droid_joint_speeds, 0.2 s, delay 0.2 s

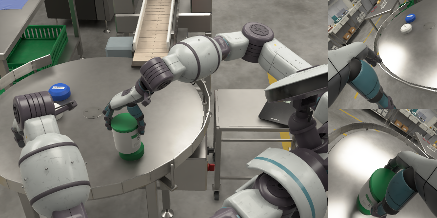R joints 137 10 -84 100 70 -78 62, 681 253 1026, 1 -1 -100, 86 51 0, 93, tips 22 4 153, 30 117 155, 5 116 155. L joints 140 86 -70 101 88 -88 15, 635 589 1153, 0 0 -100, -100 0 0, 119, tips 22 14 152, 30 -130 154, 6 -130 154. Torso joints 293. Camera -367 939 2021, 62 -51 -60, -66 -75 -4

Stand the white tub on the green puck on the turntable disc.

[-0.06, 0.26, 0.09, 0.16, 0.14, 0.11, -0.47, 0.04, -0.004, -0.053, 0.000, 0.000, 0.049, -0.006, 0.000, 0.037, 0.000, 0.00, 0.01, 0.00, 0.01, 0.00, 0.00, 0.00, 0.00, 0.000, 0.000, 0.000, 0.000, 0.000, 0.000, 0.000, 0.000, 0.000, 0.000]
